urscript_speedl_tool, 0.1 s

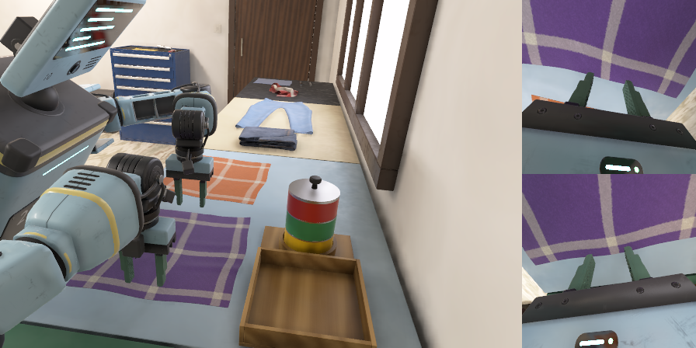R -194 456 519, -1 100 0, 100 1 -9, 51. L -161 452 812, 0 100 0, -100 0 9, 50. Base. Camera 498, 2 41 91, 100 -5 0

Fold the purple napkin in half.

speedl(in_tool([-0.002, -0.001, 0.104, 0.00, 0.00, 0.00]), a=5) # right
rq_move(138) # right
speedl(in_tool([-0.009, 0.002, 0.105, 0.00, 0.00, 0.00]), a=5) # left
rq_move(139) # left
set_base([0.000, 0.000, 0.00])
